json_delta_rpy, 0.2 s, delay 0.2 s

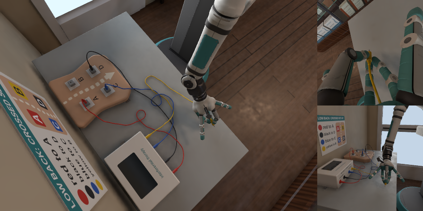R 498 420 51, 7 76 -64, -5 -64 -76, 7, tips 0 -17 147, 102 -33 138, 6 6 147, -7 5 148, -102 -33 138. Base. Camera 835 265 804, -29 -10 -95, -64 76 11

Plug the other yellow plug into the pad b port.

{"arm": {"position": {"x": 2.3, "y": -10.2, "z": 21.9}, "rotation": {"roll": -0.1, "pitch": -0.4, "yaw": 0.5}, "grip": 0.00}}
